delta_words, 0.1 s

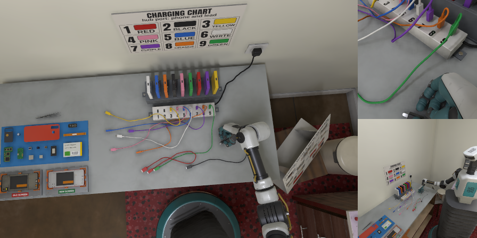R 193 1262 109, -26 81 -52, -45 38 81, 2, tips 18 35 105, 18 60 108, 6 44 74, -10 40 66, -21 39 60. Base. Camera 2091, -1 99 17, 100 1 0

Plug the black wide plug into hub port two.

R right 2 down 3 near 5 tipaway 0 close 2t499499501i500495500m500500500r500500500l500500500 B500500500
